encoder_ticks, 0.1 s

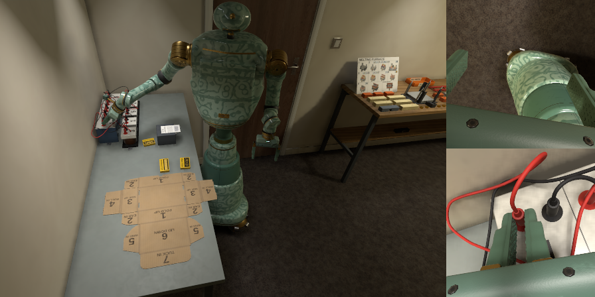R joints -41 24 45 106 24 -70 82, 121 -693 134, 12 -70 -71, -98 -18 1, 11. L joints -15 6 -4 132 50 -129 54, 283 237 122, 19 -1 -98, 0 -100 1, 110. Torso joints 479. Base. Camera 1352 53 1036, -77 -3 -64, -8 99 6
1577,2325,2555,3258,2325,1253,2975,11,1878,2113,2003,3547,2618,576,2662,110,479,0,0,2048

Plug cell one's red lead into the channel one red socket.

1591,2326,2537,3222,2310,1280,2970,0,1880,2110,1999,3547,2615,571,2665,110,479,0,0,2048
